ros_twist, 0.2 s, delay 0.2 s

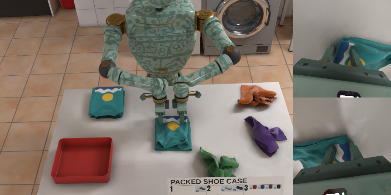R 570 -7 19, 11 1 -99, -99 -2 -11, 46. L 567 98 19, 10 -1 -99, 99 2 10, 46. Base. Camera 1849 70 1455, -71 -8 -71, -3 100 -8

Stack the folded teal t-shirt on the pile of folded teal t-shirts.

right_twist: {linear: {x: 0.000, y: 0.000, z: 0.000}, angular: {x: 0.01, y: 0.02, z: 0.00}}
right_gripper: {position: 0.046}
left_twist: {linear: {x: 0.000, y: 0.000, z: 0.000}, angular: {x: 0.01, y: 0.01, z: 0.00}}
left_gripper: {position: 0.046}
cmd_vel: {linear: {x: 0.000, y: 0.000}, angular: {z: 0.00}}
